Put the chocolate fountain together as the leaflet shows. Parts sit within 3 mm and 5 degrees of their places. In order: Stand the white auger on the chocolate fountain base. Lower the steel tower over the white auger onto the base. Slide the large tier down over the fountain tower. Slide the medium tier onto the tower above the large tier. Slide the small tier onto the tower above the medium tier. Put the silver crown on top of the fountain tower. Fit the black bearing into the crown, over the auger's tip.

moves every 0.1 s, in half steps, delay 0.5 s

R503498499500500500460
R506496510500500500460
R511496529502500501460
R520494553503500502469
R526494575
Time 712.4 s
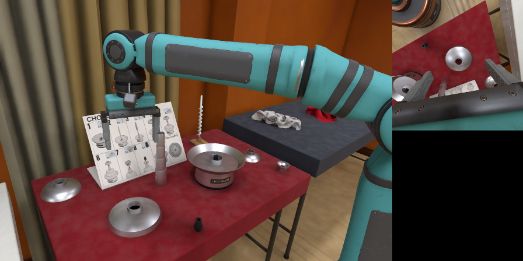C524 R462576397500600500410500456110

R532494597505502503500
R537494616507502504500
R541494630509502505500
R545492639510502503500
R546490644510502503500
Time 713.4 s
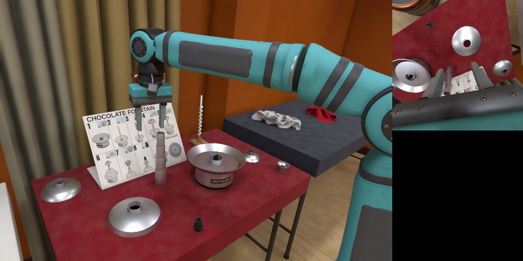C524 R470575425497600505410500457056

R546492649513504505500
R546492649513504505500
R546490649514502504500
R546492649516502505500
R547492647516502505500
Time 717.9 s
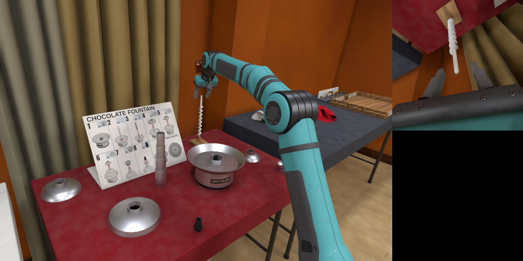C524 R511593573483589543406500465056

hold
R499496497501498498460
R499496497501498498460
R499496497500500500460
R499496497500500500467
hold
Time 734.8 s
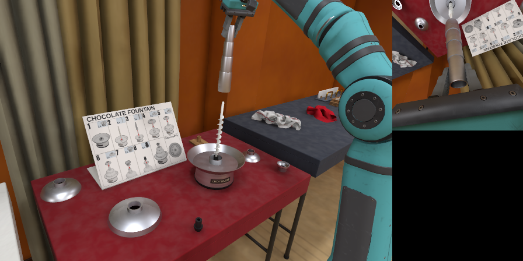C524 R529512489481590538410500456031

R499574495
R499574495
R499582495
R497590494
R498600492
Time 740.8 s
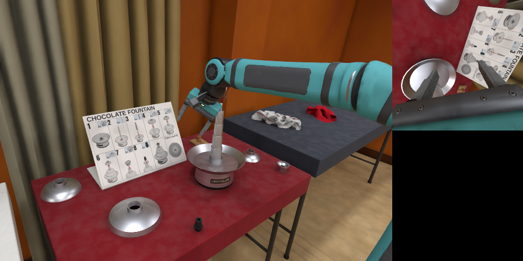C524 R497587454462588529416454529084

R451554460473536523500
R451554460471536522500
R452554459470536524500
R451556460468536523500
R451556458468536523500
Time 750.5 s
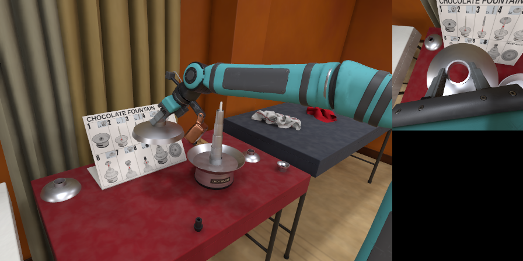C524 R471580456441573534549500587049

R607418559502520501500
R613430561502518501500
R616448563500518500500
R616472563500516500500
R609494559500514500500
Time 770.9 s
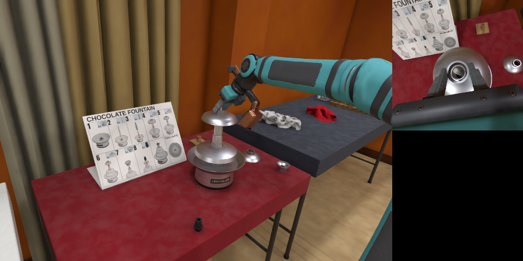C524 R527581487459579546575500566043

R501554498
R501552498
R501544498
R501532498
R502520497
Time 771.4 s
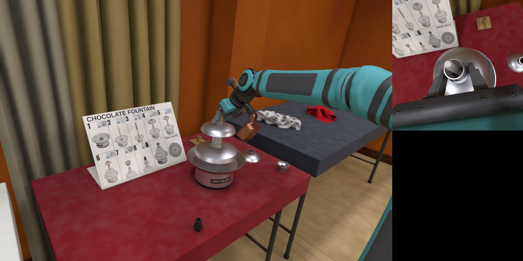C524 R527593487459579546575500566043

hold
hold
hold
hold
R500500500500500500525
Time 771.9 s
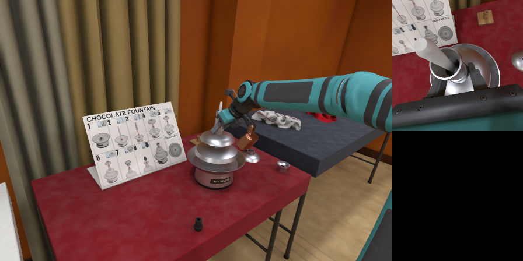C524 R527602487459579546575500566043

hold
hold
hold
hold
hold
R507482488
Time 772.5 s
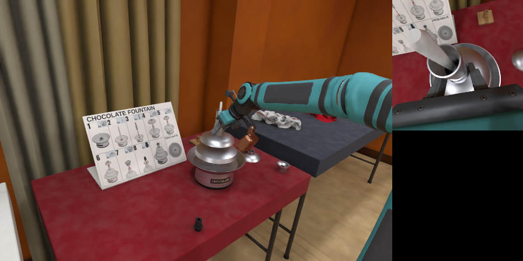C524 R527603487459579546575500566053

R516466479
R526446467501498498500
R536436461502496497500
R551440467507486488500
R565454480513478482508
R574478499517468475500
R577498514519464472500
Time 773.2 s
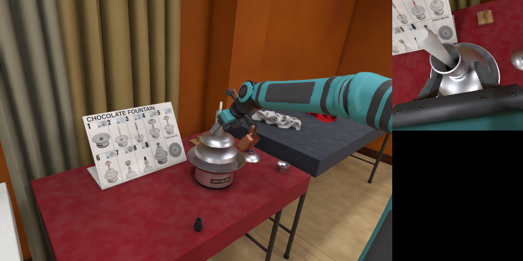C524 R527602486459579546575500566068

R576514525518464469500
R571520529518464469500
R565524528518464469500
R560526528518462469500
R557526529518462469500
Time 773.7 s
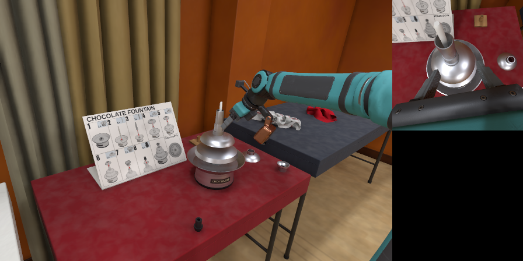C524 R539592481461580547566489574076

R555526529516462468500
R551526532516462468500
R546528531516462468500
R544530532515462470500
R541530533515462470500
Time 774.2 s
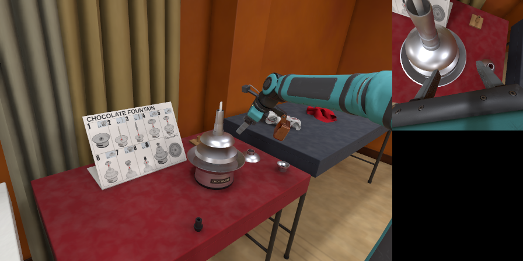C524 R552596487466581547540467586076

R539528536514462469500
R536530537514462469500
R534532538514460469500
R530532536514460469500
R529532538512460468500
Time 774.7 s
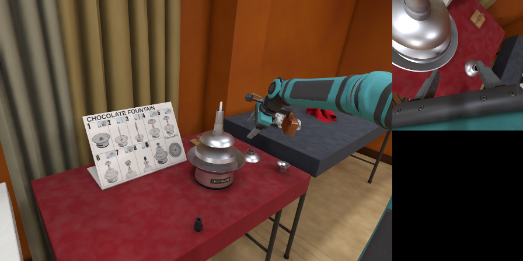C524 R562602494471583548508452588076

R525532540512462468500
R523534541511462469500
R521534540511460469500
R518536541511460469500
R517534542509460468500
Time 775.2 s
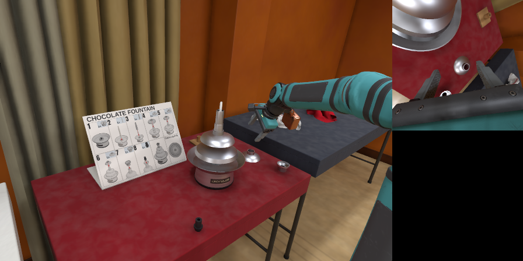C524 R568609501475584548474447580076

R514536543509460468500
R513534545509460468500
R512536546509460468500
R512538546508460470500
R510540547506460469500
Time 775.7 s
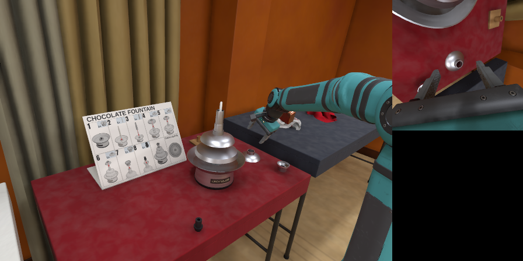C524 R573616510481585548442450565076

R510542547506460469500
R510542550506458469500
R510544550506458469500
R509546552506460469500
R509548552505460471500
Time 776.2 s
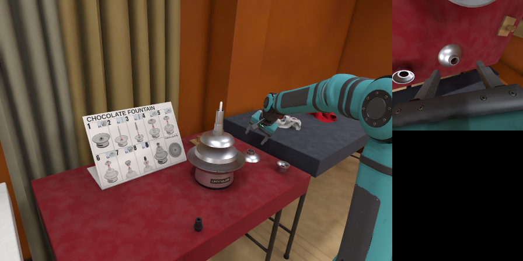C524 R575624519486586548418463543076

R509550549504464472500
R509550544503466474500
R508550535503472479500
R504548525502476480500
R503544515501482487500
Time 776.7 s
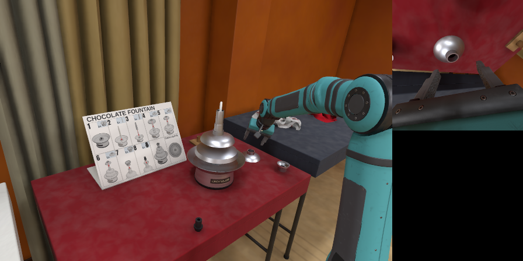C524 R577633529491587548403481516076

R499538509501488491500
R501526503
hold
hold
hold
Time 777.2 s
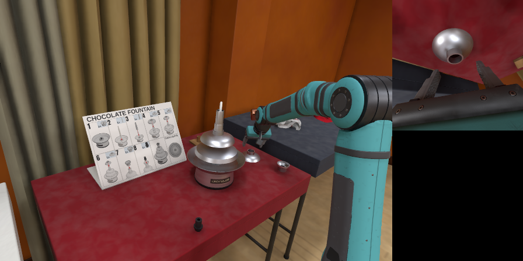C524 R579643538494587548400497494076

hold
hold
R498496499
R497496498
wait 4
R500506500
R501516503
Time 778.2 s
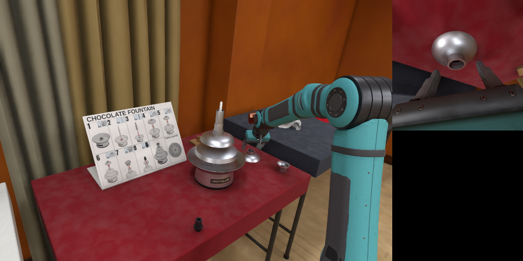C524 R579648539495588548400500490076

R500524504
R500524504
R499516502
hold
hold
hold
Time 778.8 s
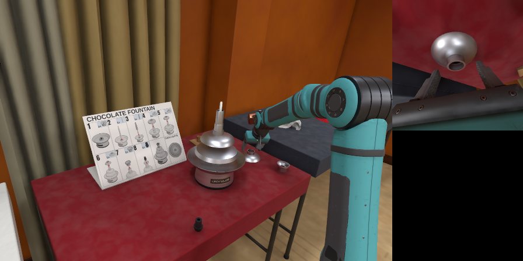C524 R579649539495588548400500490076

R500498500501500498460
R500498500501500498460
R498496499500500500460
R499496497500500500460
hold
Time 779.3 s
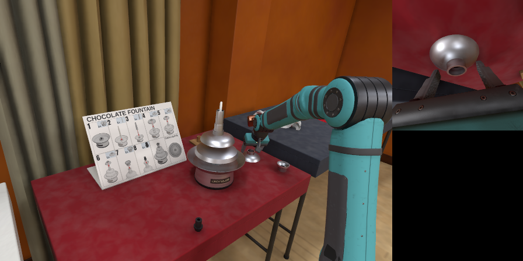C524 R579652539495588548400500490076

hold
hold
R499480497
R499460497
R499434497500498500500
R496414495500496500500
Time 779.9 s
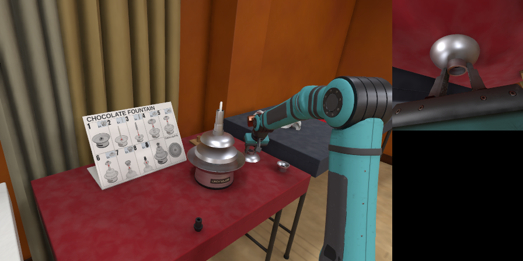C524 R579652540495588548400500490038

R490396490500494500500
R481380480502492501500
R469370466502492501500
R457366454500490500500
R448364447500488500500
R444366445500488500500
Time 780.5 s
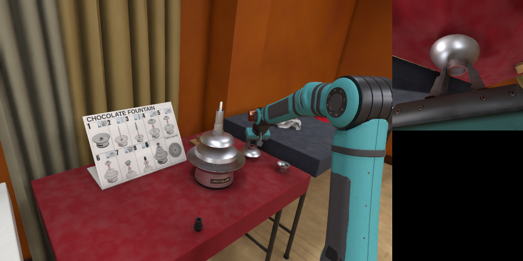C524 R579643539495588548401500489038

R445366443500486500500
R443366442500486500500
R442366441500486500500
R442368441500486500500
R440368440500486500500
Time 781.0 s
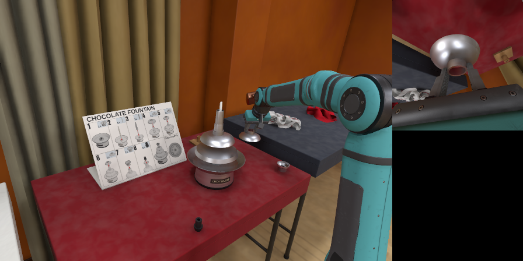C524 R572618532492588548401500483038

R441370438500486500500
R439370437500486500500
R439372434501486503500
R435376432499486502500
R431382428499488502500
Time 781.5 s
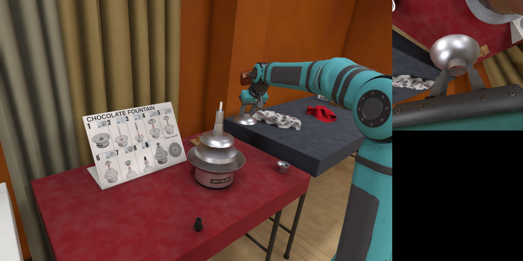C524 R561592521488588547403500474038

R425394422500488500500
R420410419500488500500
R419442416502490501500
R422476418500492500500
R433508429500492500500
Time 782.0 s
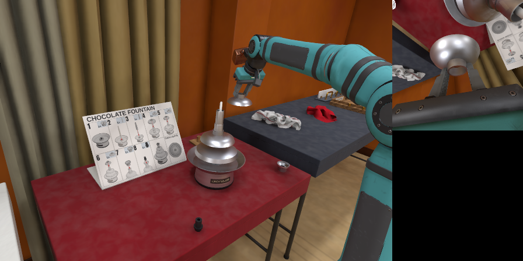C524 R549567509483587545406500465038

R444526440
R463534460499496502500
R479538476499498502500
R493526489
hold
